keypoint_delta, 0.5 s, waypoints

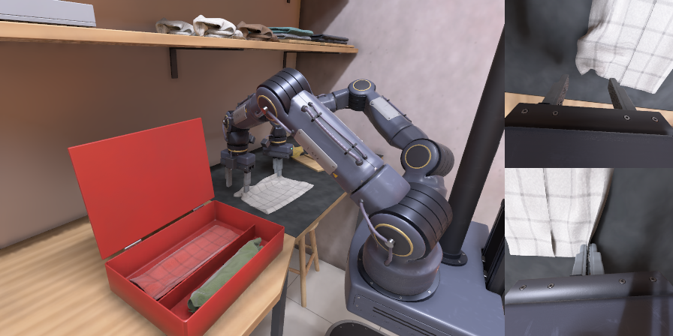R 113 445 1049, 6 100 -4, -85 7 52, 3. L -40 423 877, 0 100 0, 82 0 -57, 64. Base. Camera 471, 1 38 93, 100 -2 0

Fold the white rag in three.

R500500500504500498496501503 L496505539501492491543506470 B500500500
